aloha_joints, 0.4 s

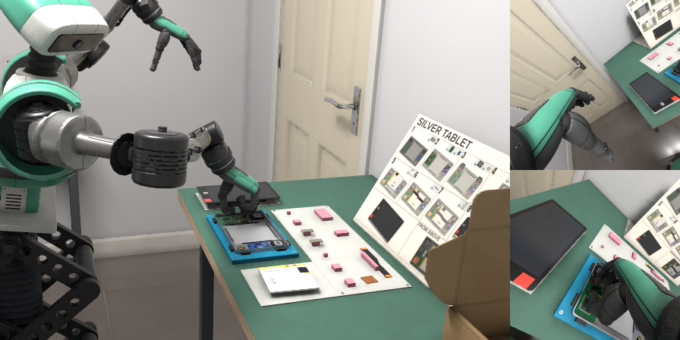R joints 104 54 -103 122 57 -70 75, 484 -134 872, -11 0 -99, 99 2 -11, 4, tips 18 33 106, 19 61 108, 6 43 74, -10 41 65, -22 40 58. L joints 116 65 -59 126 -90 105 -122, 400 208 1166, 0 0 -100, -100 0 0, 96, tips 15 12 123, 21 -106 124, 4 -106 125, -13 -107 122, -28 -104 102. Torso joints 208. Base. Camera 83 -1512 1494, 29 90 -33, 96 -29 3
[2.020, 1.141, -1.021, 2.196, -1.568, 1.832, -2.127, 1.00, 0.015, 0.012, 0.123, 0.021, -0.106, 0.124, 0.004, -0.106, 0.125, -0.013, -0.107, 0.122, -0.028, -0.104, 0.102, 1.815, 0.940, -1.796, 2.130, 0.997, -1.226, 1.305, 0.05, 0.018, 0.033, 0.106, 0.019, 0.061, 0.108, 0.006, 0.043, 0.074, -0.010, 0.041, 0.065, -0.022, 0.040, 0.058, 0.208, 0.000, 0.000, 0.000]

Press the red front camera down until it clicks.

[2.020, 1.141, -1.021, 2.196, -1.568, 1.832, -2.127, 1.00, 0.015, 0.012, 0.123, 0.021, -0.106, 0.124, 0.004, -0.106, 0.125, -0.013, -0.107, 0.122, -0.028, -0.104, 0.102, 1.810, 0.937, -1.797, 2.140, 0.950, -1.230, 1.348, 0.04, 0.018, 0.032, 0.106, 0.018, 0.061, 0.108, 0.006, 0.043, 0.074, -0.010, 0.041, 0.066, -0.021, 0.039, 0.059, 0.208, 0.000, 0.000, 0.000]
